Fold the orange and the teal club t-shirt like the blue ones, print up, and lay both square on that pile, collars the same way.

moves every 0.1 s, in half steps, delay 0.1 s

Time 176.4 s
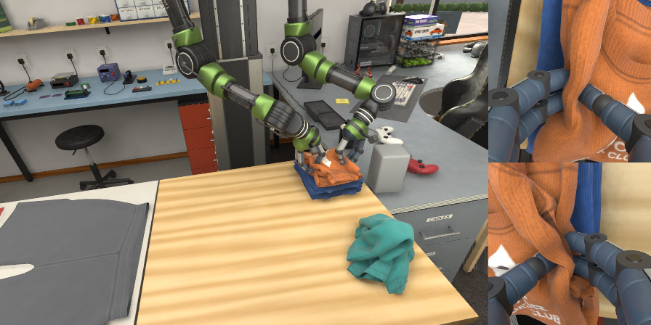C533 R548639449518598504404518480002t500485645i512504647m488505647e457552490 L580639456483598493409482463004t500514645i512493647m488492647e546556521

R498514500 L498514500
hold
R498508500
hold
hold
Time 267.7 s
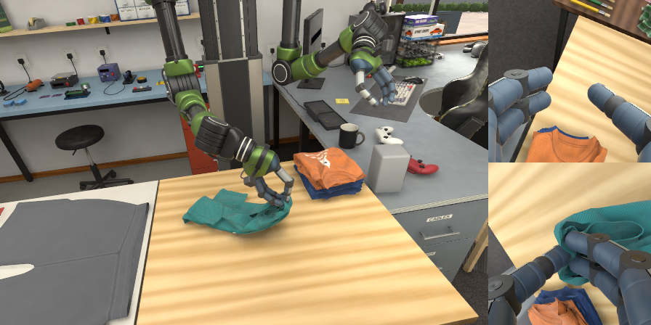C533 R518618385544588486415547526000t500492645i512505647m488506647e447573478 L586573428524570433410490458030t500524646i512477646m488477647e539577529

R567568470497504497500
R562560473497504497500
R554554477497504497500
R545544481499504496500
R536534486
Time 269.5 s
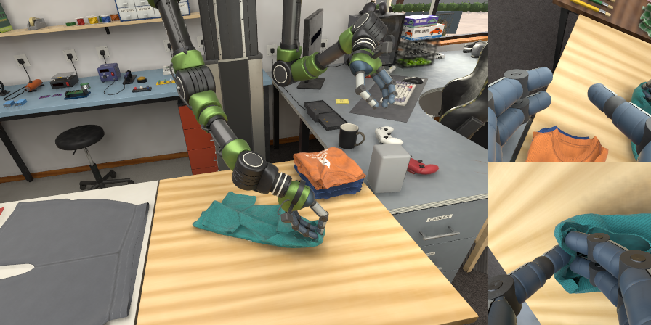C533 R537637377547587484418549528000t500492645i512505647m488506647e459564461 L586574428523570433410490458030t500524646i512477646m488477647e539578529

Re493548514 L499536502e502538500
Re493552514 L499542502e502544500
Re491558516 L499546502e500550500
R499496502e493560514 L498548500e501552498
Re493562512 L498552500e502554500
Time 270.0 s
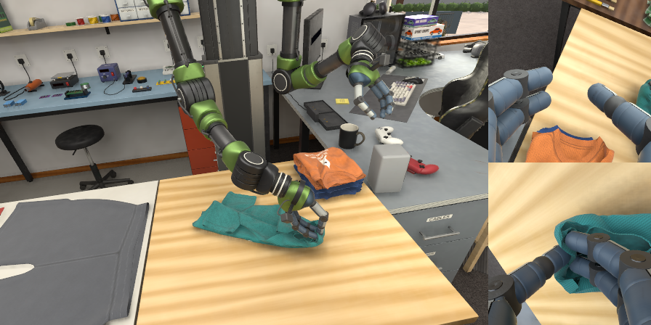C533 R537637377547587484418549529000t500492645i512505647m488506647e458574464 L586583428523570432410490458030t500524646i512477646m488477647e539586529

Re494562512 L498554500e502554500
Re496560509 L499556502e500556500
Re497560507 L499554502e500556500
Re497558505 L499552502e501556498
Re499554502 L499548502e501554498
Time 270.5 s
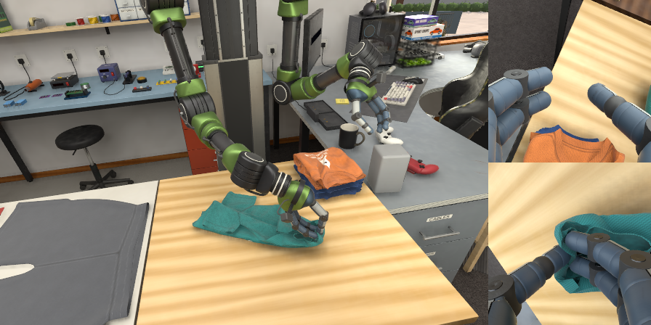C533 R537637377547587484418549529000t500492645i512505647m488506647e456586467 L586594428523570432410490458030t500524646i512477646m488477647e539597529

Re499550502 L499544502e501548498
R500500502e500542500 L499540502e502542500
Re500536500 L499534502e502536500
Re500528500 L499528502e502530500
L499520502e502522500
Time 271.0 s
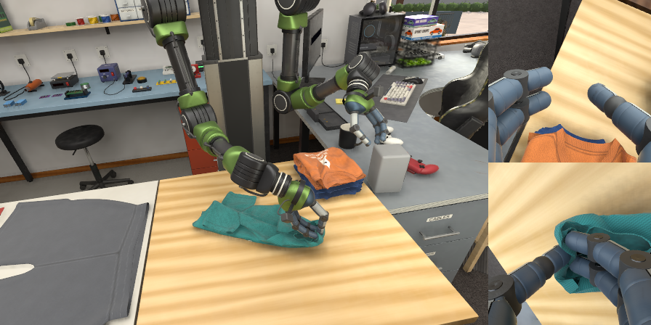C533 R537637377547587484418549529000t500492645i512505647m488506647e456596467 L586603428523570432410490458030t500524646i512477646m488477647e539607529

L499512502e502514500
hold
hold
hold
R502508500501502504500 L498500500
R505516497502504510500
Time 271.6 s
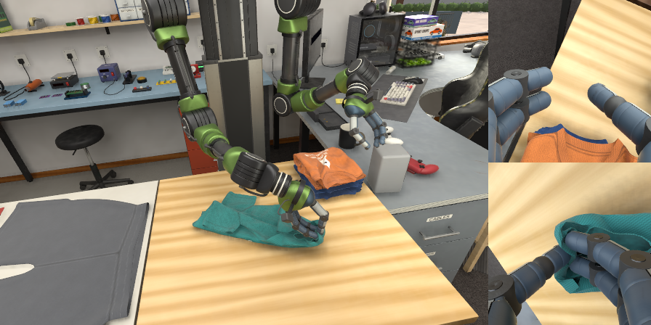C533 R537637377547587484418549528000t500492645i512505647m488506647e456599467 L586605428523570432410490458030t500524646i512477646m488477647e539610529

R513526495504504516500
R517530494507506521500
R519532492510508526500
R519528492511508528500
R517522492510508526500
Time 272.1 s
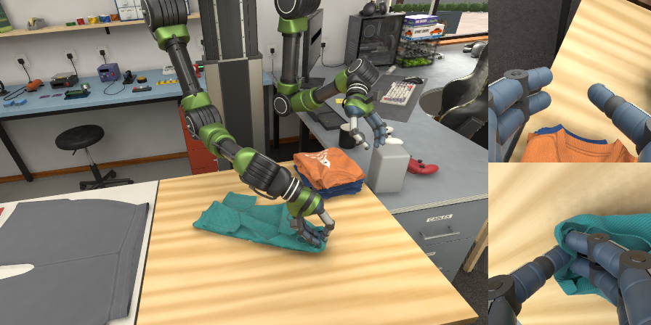C533 R540643375534593486413537534000t500492645i512505647m488506647e460597464 L586605428523570433410490458030t500524646i512477646m488477647e539610529

R513514495509506522500
R508508498506504515500
hold
hold
hold
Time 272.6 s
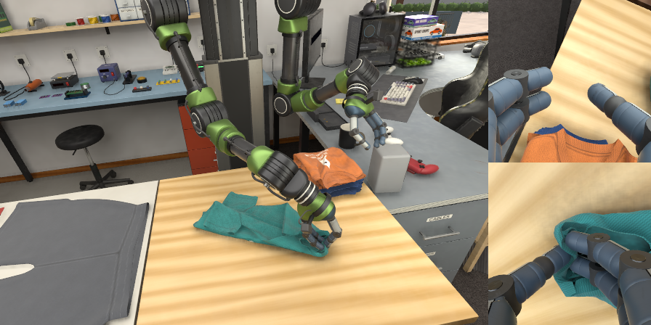C533 R542646374522597490411524538000t500492645i512505647m488506647e466592459 L587605428523570433410490458030t500524646i512477646m488477647e539610529

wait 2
R500498502500500502500t500515493i500488494
R502498500t500508496i500495496m500494496
R504498499t500494499i500508499m500507499
R506498499500500502500t500485501i500516500m500515500
R508498498t500482501i500517500m500517500
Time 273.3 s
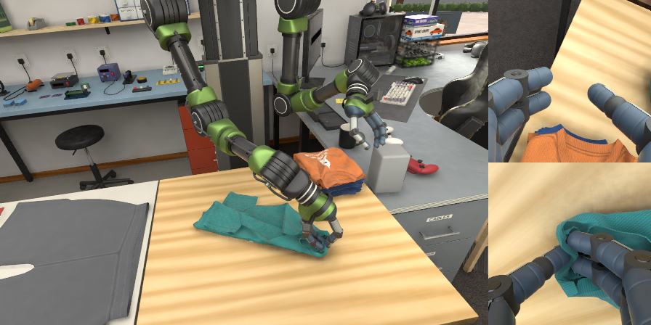C533 R543646374521597490411523538002t500491644i512509646m488509646e467591458 L586605428523570433410490458030t500524646i512477646m488477647e539610529

R511496495t500487501
R515496494500502498500t500495500i500506500m500506500
R519494492499504496500i500502500m500501500
R521490491498506492500
R520486489496506493500
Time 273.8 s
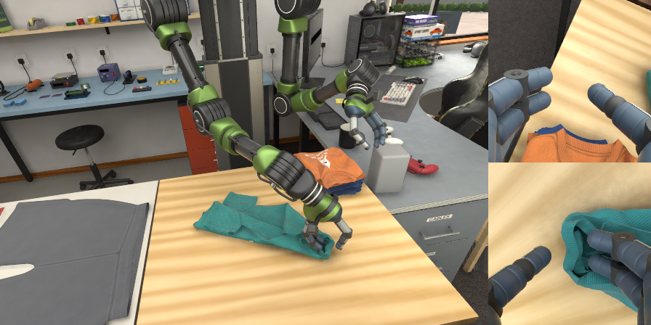C533 R546646373521597490411523539031t500476645i512523646m488523647e469589457 L586605428523570433410490458030t500524646i512477646m488477647e539610529

R513482493496504493500
R505476497496502493500
R498466500496500491500
R495456503496500491500
R491444504496500491500
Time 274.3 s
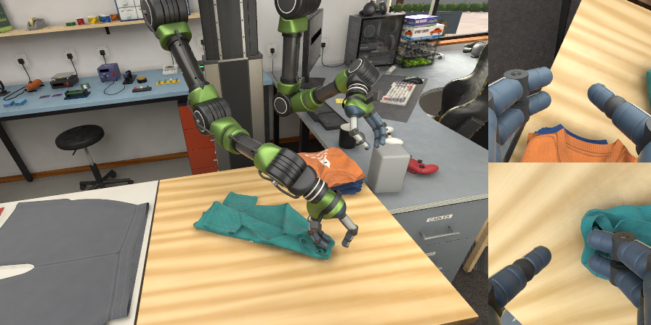C533 R548641371526596487413529541031t500476645i512523646m488523647e469589457 L587605428523570433410490458030t500524646i512477646m488477647e539610529

R491438504496500493500
R486440503
R482444502
R470446503500502498500
R456448504500504500500
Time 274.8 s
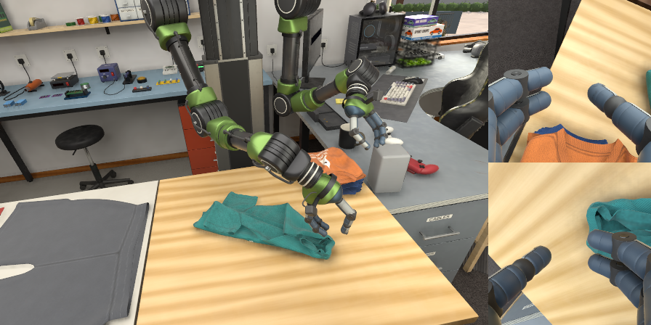C533 R546630372530594485415533540031t500476645i512523646m488523647e467591459 L586605428523570433410490458030t500524646i512477646m488477647e539610529

R435450505
R419452504500506502500
R405454506500506502500
R397460506503508503500
R393466508503506503500
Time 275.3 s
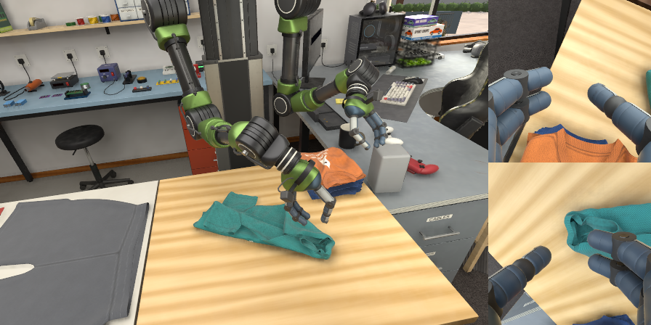C533 R532620372529594484416533543031t500476645i512523646m488523647e461595461 L586605428523570432410490458030t500524646i512477646m488477647e539610529

R393474508503506503500
R396484510
R399490509501504504500
R402496510
R406498512503504503500
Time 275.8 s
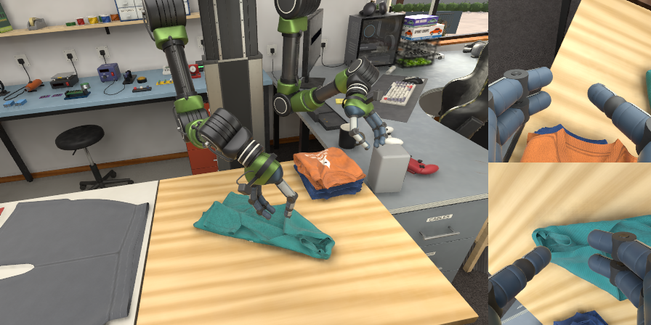C533 R511616374527595484417531547031t500476645i512523646m488523647e452599465 L586605428523570432410490458030t500524646i512477646m488477647e539610529

R407500513503502503500
R407498513503502503500
R405498516503502503500
R407498515503502503500
R408500517503502505500
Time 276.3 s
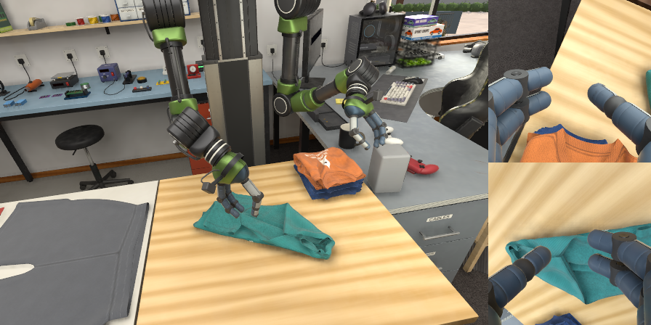C533 R491616376524596485417529549031t500476645i512523646m488523647e445602469 L586605428523570433410490458030t500524646i512477646m488477647e539610529

R409498517
R412498518501502504500
R414498518501502504500
R418498517503502503500
R424498516503500503500
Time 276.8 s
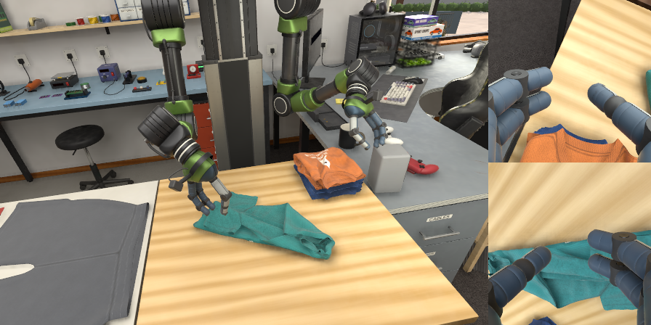C533 R473616379522597486417526550031t500476645i512523646m488523647e439604473 L586605428523570433410490458030t500524646i512477646m488477647e539610529

R447500512
R471500509
hold
R499498502
hold
hold
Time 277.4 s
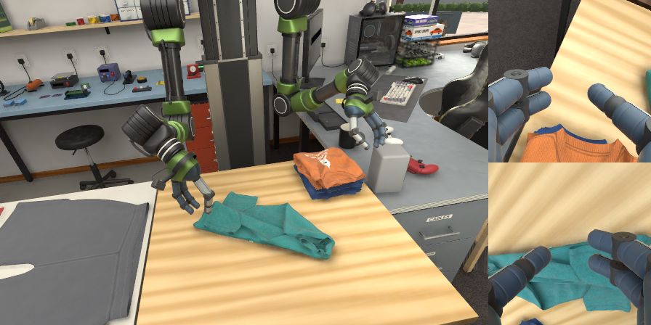C533 R465616381521597487417524550031t500476645i512523646m488523647e436605474 L586605428523570433410490458030t500524646i512477646m488477647e539610529

R497500505t500498500i500502500m500503500 L488498503502500501500i500499500
R496502509498498499500 L476498503505500503500
R495504513497498497500 L464498502509498504500
R493506516497496495500 L453498503511498504500
R491506516497496495500 L445500501513498505500
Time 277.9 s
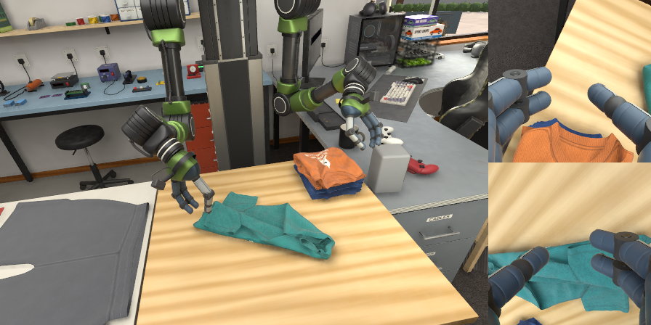C533 R464616382522597487417526549035t500474645i512525646m488526647e436605475 L583605428523572435410490458030t500524646i512477646m488477647e539610530

R490508519496496493500 L436502500516498507500
R490510521496494493500 L429502502516498509500
R491512523496494491500 L423504504518498508500
R491514525494492491500 L417506505519498510500
R490514527494494491500 L413506504521496510500
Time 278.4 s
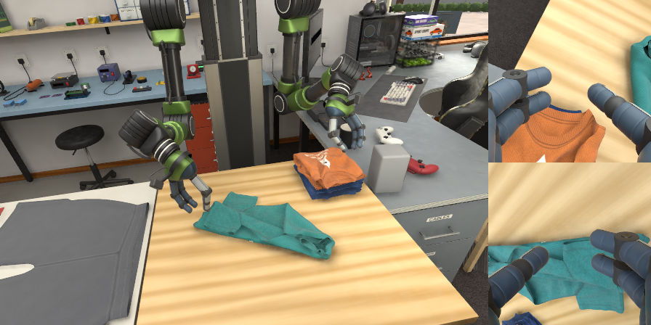C533 R463618386527595485416531545035t500474645i512525646m488526647e435606480 L569606428520581444411491455030t500524646i512477646m488477647e540610531

R490516527494492491500 L407508505521496510500
R490518529496492491500 L402510504523496509500
R490520527495490489500 L399512507523498509500
R492520528495490489500 L397514506523498509500
R492520527495490489500 L395518508523498511500
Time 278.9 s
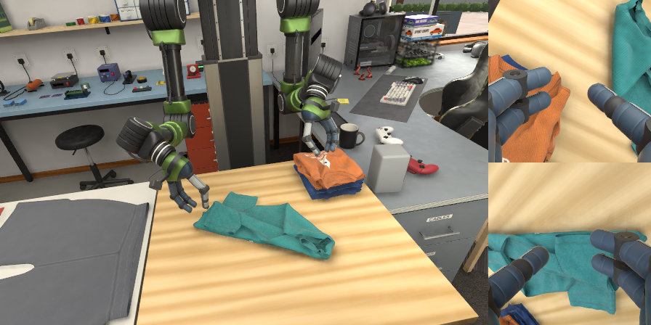C533 R461622391535592483416538539035t500474645i512525646m488526647e434608487 L549609429516589458413493451030t500524646i512477646m488477647e543610531

R492522528495492489500 L394522510523496511500
R492522528495492489500 L392526513523496509500
R494524528495492489500 L390532513523496509500
R496524528495490489500 L389538516523496509500
R497524530495488489500 L391544515523496509500
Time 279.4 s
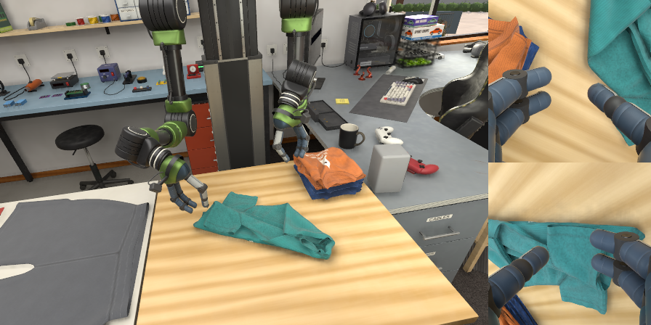C533 R460627396543589482418546532035t500474645i512525646m488526647e434609493 L527614431512596474415496448030t500524646i512477646m488477647e545610526

R497524530495488487500 L393550517523496509500
R497522530495488487500 L397554516520496508500
R498522527497490488500 L403556514518498508500
R500522527497490488500 L409558515516498509500
R501522522498490490500 L419560513514498509500
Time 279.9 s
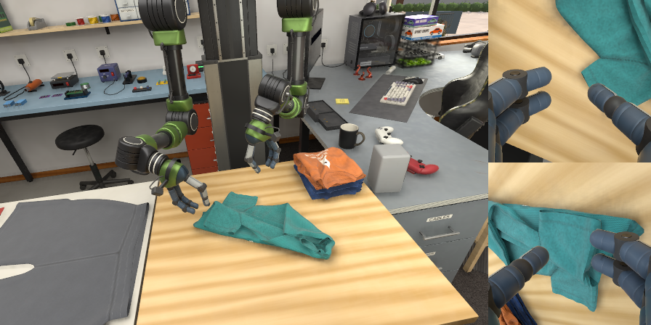C533 R459632402552584484420554524035t500474645i512525646m488526647e434610498 L506625434507599489416500445030t500524646i512477646m488477647e544610521

R502524518498492492500 L425560511512500507500m500499500
R503526514499494494500 L434564509510500508500
R505526511 L441566510508500506500
R508526506500498498500 L451566509506500507500
R509526504 L457564508505500505500
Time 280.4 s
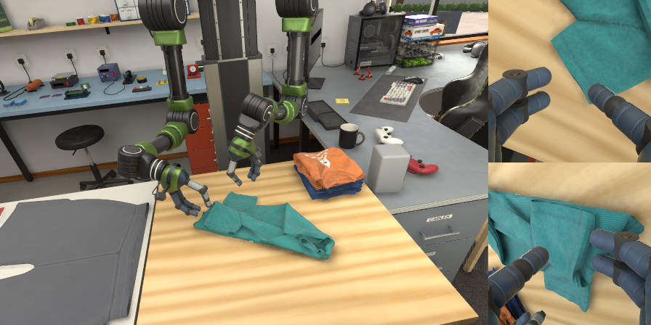C533 R459637405557581485421558520035t500474645i512525646m488526647e434610500 L491638436503600497417501445031t500524646i512477646m488476647e543610519

R511526502 L464556506
R510524500 L472548504503500503500
R508516500 L482530504
R504508501
L497504503
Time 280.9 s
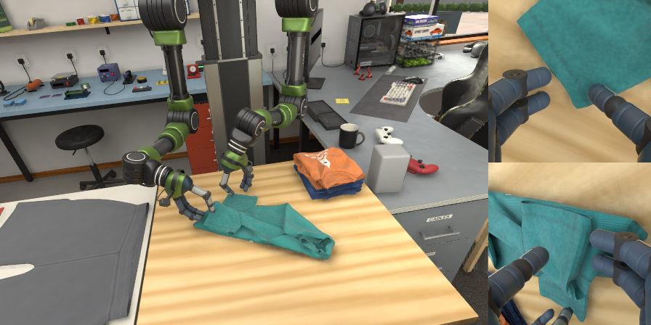C533 R461642404557581486421559520035t500474645i512525646m488526647e434610500 L484648437501600500417500445031t500524646i512477646m488476647e543610519

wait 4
L502498501
hold
hold
R500504502 L502502500
R500510502 L502506500
R499516502 L502510500
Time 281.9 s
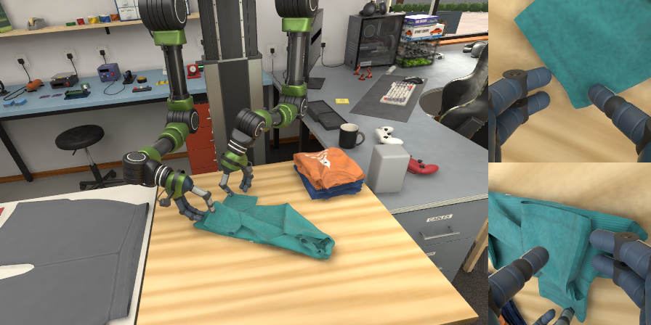C533 R461642404557581485421559520035t500474645i512525646m488526647e434610500 L484648437500600500417500445031t500524646i512477646m488476647e543610519

R500518502 L502512501
R506512501 L502514501
R514506499 L502514501
R522500497 L502512501500500500500
R526498496 L502510501
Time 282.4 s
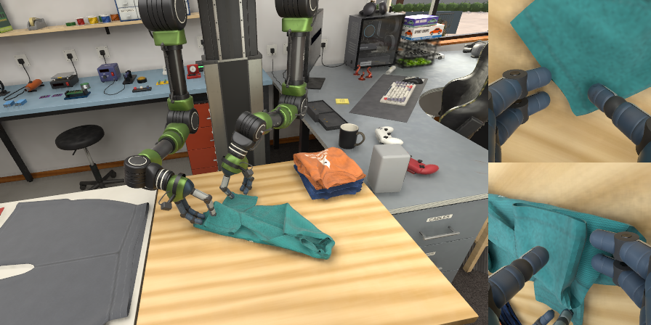C533 R462645404557581485421559520035t500474645i512525646m488526647e434610501 L485651437500600500417500445031t500524646i512477646m488476647e543610520

R527498494
R527498494
R525498494 L500502502
R524498497 Li500500501
R516498498
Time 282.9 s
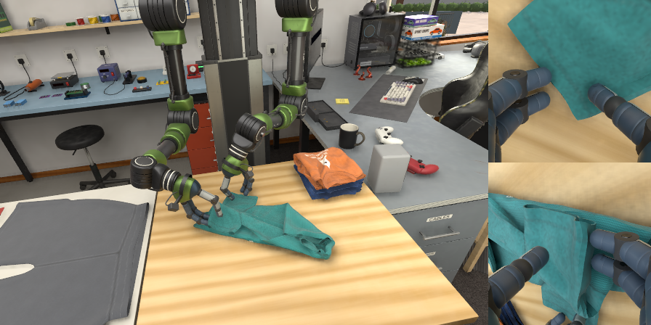C533 R467645403557581486421558520035t500474645i512525646m488526647e435610500 L485652437500600500417500445031t500524646i512477646m488476647e543610520

Lt500501500
hold
hold
R502500501502500510500
R506500501505500519500 Li500499500
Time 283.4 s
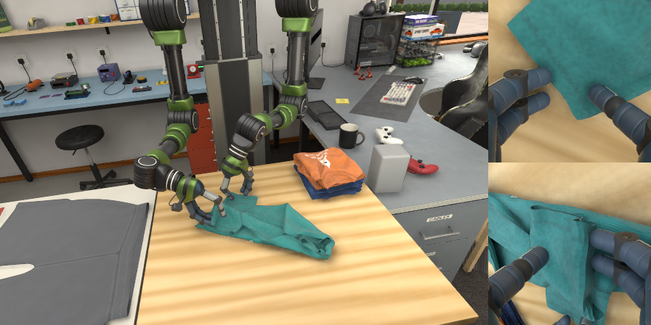C533 R469645402557581485421558520035t500474645i512525646m488526647e435610500 L485652437500600500417500445031t500524645i512477647m488476647e543610520

R508502498507500529500
R508502498508500535500
R508504500509500537500
R508504500509500537500
R508504500508500535500
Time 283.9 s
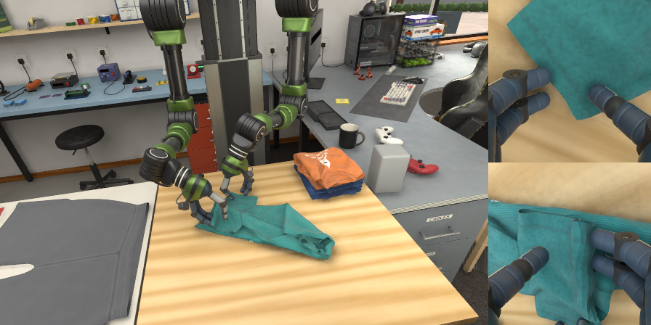C533 R470646402538592490411539522035t500474645i512525646m488526647e435610498 L485652437500600500417500445031t500524645i512477646m488476647e543610520

R508502498507500531500
R506502501505500523500
Lt500501500
hold
hold
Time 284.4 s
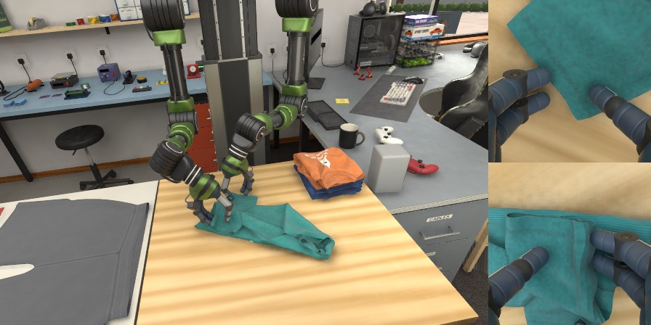C533 R471647402521598494405522524035t500474645i512525646m488526647e436609495 L485652437500600500417500445031t500524645i512477646m488476647e543610520

R500498500 Li500499501
hold
R498500500t500505500i500496500m500495500 L500502500t500496500i500504500m500505500
R495500503 L496502499i500505500
R491502504t500505500i500496500m500495500 L493502496t500496500i500505500m500505500
R489502505500500502500t500505500i500496500m500495500 L491502496t500496500i500505500m500505500
R489502505t500505500i500496500m500495500 L491502496t500496500i500505500m500505500
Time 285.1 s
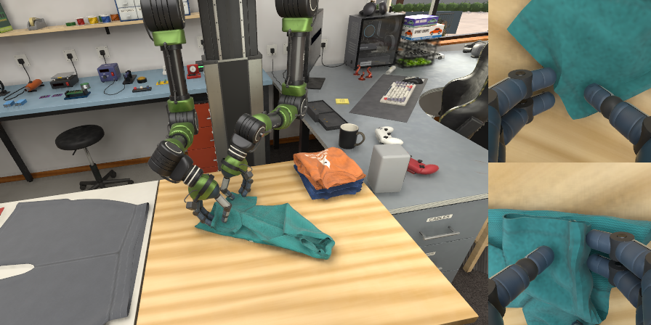C533 R470647402521598494405522524026t500479645i512521646m488521647e436609495 L484652436500600500417500445022t500520645i512481646m488481647e543610519

R489502505t500505500i500496500m500495500 L488502494t500496500m500505500
R489500505t500505500i500496500m500495500 L488502494t500497501i500504501m500505500
R489500505500500502500t500505500i500496500m500495500 L488500494t500497501i500504501m500505500
R491500504t500505500i500496500m500495500 L491502496t500497501i500504500m500505500
Rt500505500i500496500m500495500 Lt500496500i500505500m500505500
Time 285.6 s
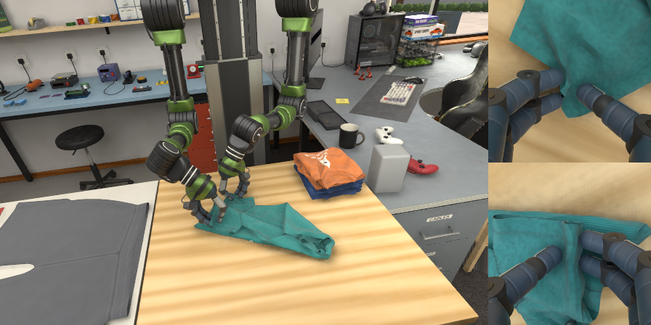C533 R467648403520598495405521524012t500486645i512516646m488514647e436610495 L482652435501600500417500445009t500514645i512487647m488488647e541610517

Rt500505500i500496500m500495500 Lt500495500i500505500m500505500
Rt500505500i500496500m500495500 Lt500496500i500505500m500505500
Rt500505500i500496500m500494500 Lt500496500i500505500m500506500
Rt500506500i500495500m500494500 Lt500495500i500505500m500506499
Rt500506499i500495500m500493499 Lt500495500i500505500m500506499
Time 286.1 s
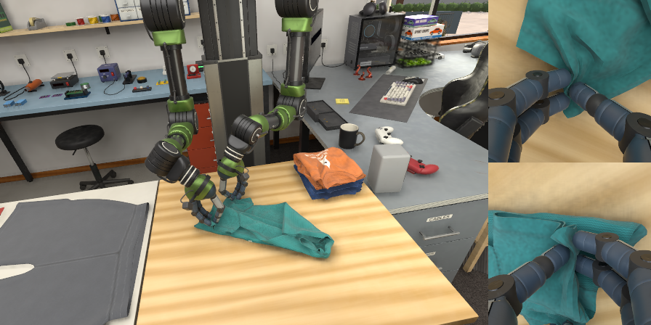C533 R467648403520598495405520524001t500492646i512511647m488509648e436610496 L481652434500600499417500445000t500509645i512493647m488494647e541610517

Rt500507499i500495500m500492499 Lt500499500i500506500m500506499
Rt500502499i500494500 Lt500498499i500504499m500503499
Ri500494499m500496498 Lt500492496i500506497m500507496
Ri500493499 Lt500486493i500510495m500511494
Rt500508497i500496498m500492497 Lt500482491i500513494m500514493
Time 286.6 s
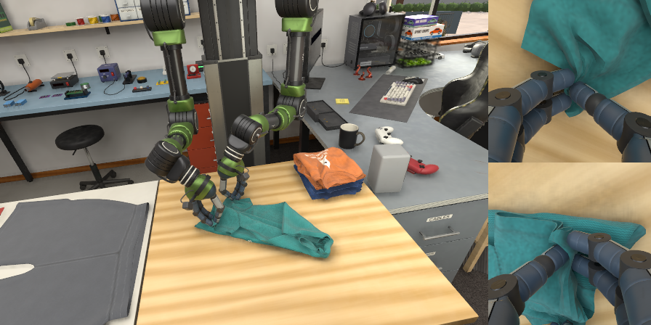C533 R467648403520598495405520524000t500491647i512506648m488507649e436610496 L481652434500600499417500445000t500508646i512495647m488495647e541610517

Rt500514494i500493496m500488495 Li500512494
Rt500519491i500489494m500484493
Rt500519490i500487494m500483492
Rt500519490
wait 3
R498490500500502500500 L501498506
R495480497500504498500 L504494507500500502500
R492466494500506498500 L505488511499502504500
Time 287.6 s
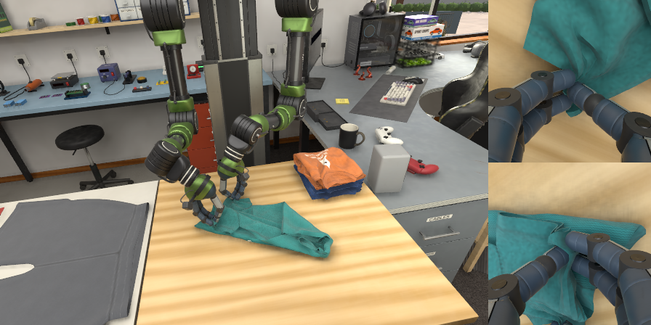C533 R467647403520598495405520524000t500493647i512505647m488507648e436610496 L482652434500600500417500445000t500507645i512496647m488496647e541610517

R489456490499506496500 L507482513497502505500
R489450490499506496500 L508476515497502505500
R487448489499508496500 L509476514497502505500
R489454490 L507480513497502505500
R490462492500506498500 L507484511
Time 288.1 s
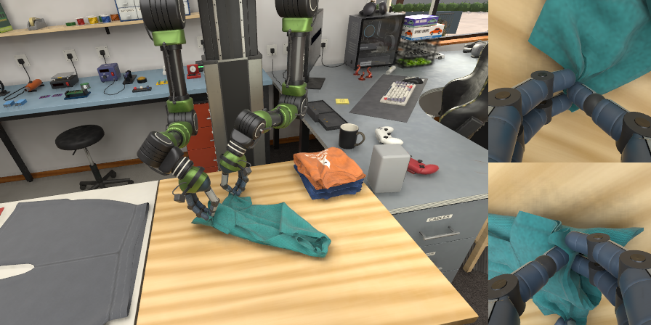C533 R465638400522597493407523529000t500493647i512505647m488507648e436609494 L483648437497600498416496446000t500506645i512496647m488496647e543610520

R495476497 L504488507
hold
hold
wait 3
R496494501498502500500 L506496507
R492490502 L510494516498502500500
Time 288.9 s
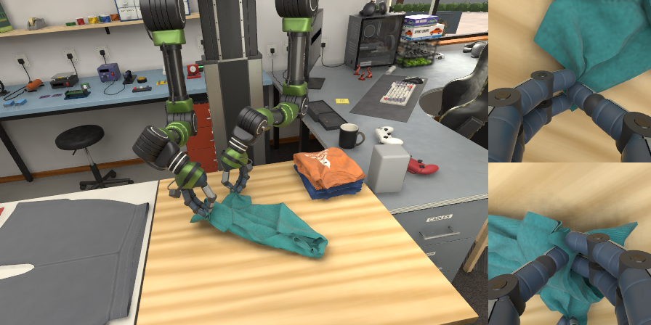C533 R464635400522597493408524530000t500493647i512505647m488507648e435609492 L483647438496600497416495446000t500506645i512496647m488496647e544610521

R486486503498504499500 L518490525499502502500
R484486504500506498500 L522490532499504502500
R481486505500508498500 L527488537499504502500
R478486503500508498500 L530488542499506502500
R474488504500510498500 L533490546499506502500
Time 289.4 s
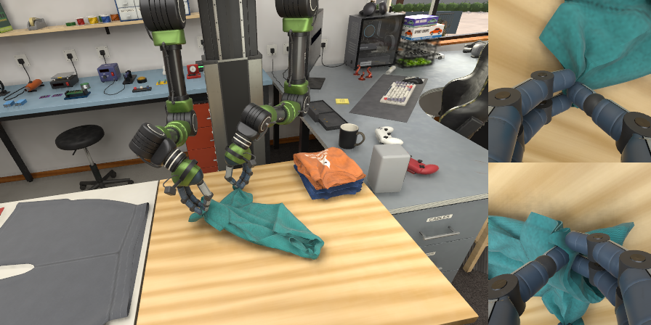C533 R461633400523597491409525533000t500493647i512505647m488507648e435609493 L487645442495600497415494448000t500506645i512496647m488496647e547610526

R473490506500510498500 L534492548499506504500
R471494509500510498500 L534496550499506504500
R473498508500510498500 L532498550499506504500
R473502508500510500500 L532500548497508503500
R476504510498510500500 L529502545497508503500
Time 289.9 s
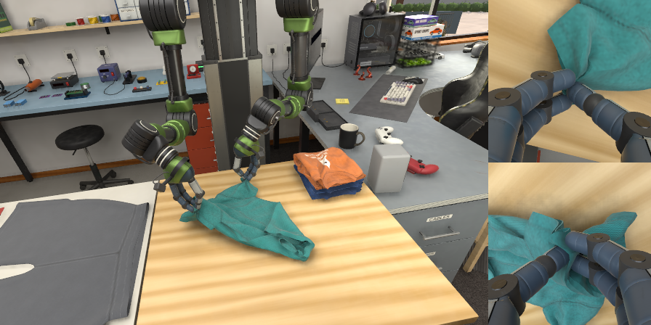C533 R456631401524596489412526539000t500493647i512505647m488507648e434609495 L493644451492600496413491452000t500506645i512496647m488496647e552609537

R478506509498508500500 L526504541499508502500
R478508511498508499500 L523504536499506502500
R481510508500506498500 L519506530500506502500
R485508508500506498500 L514504524
L508502517
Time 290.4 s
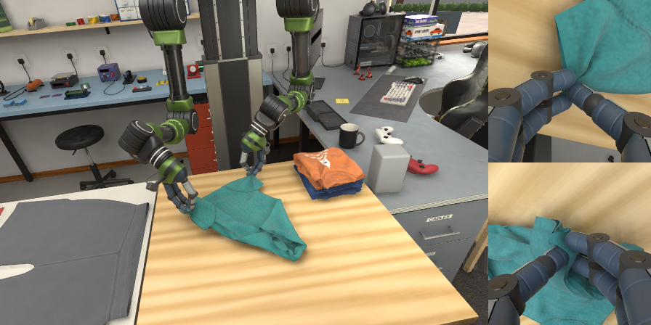C533 R451632402524596487414527544000t500493647i512505647m488507648e434610498 L498645459490599495411488456000t500506645i512496647m488496647e556606547

L504500509500502500500
hold
hold
L500500502
hold
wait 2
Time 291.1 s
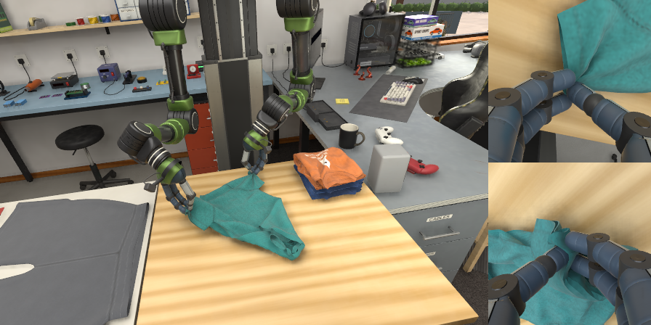C533 R450633402524596487415528545000t500493647i512505647m488507648e434610499 L499645461489599495410488457000t500506645i512496647m488496647e557606549

R498500500t500517492i500489495m500484493
R493500496500502498500t500514493i500492496m500487494
R490500492498504499500t500512495i500493497m500488495
R487500489497504497500t500510496i500495498m500490496
R487500487497504497500t500509496
R486500485497504497500t500508496i500496498m500491496
R484500485497504497500t500508497m500492497
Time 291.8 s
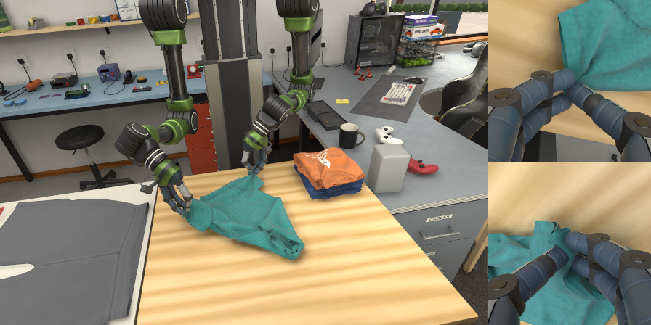C533 R448634400525596485417529547000t500493647i512505647m488507648e434610498 L499645461489599495410488457000t500506645i512496647m488496647e557606549

R484502483497504497500t500507497i500497499
R484502483497504497500
R483502481497504497500
R484500483497504497500
R484500483m500493497
